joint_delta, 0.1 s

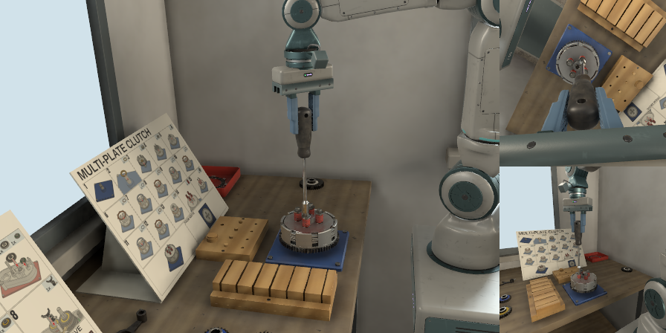R joints 22 -7 33 103 4 83 -116, 401 89 1114, 0 0 -100, 81 59 0, 31. Torso joints 413. Base. Camera 230 1056 1402, 27 -90 -35, -96 -26 -6

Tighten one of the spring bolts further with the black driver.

R500500501509500491511490 B500500500
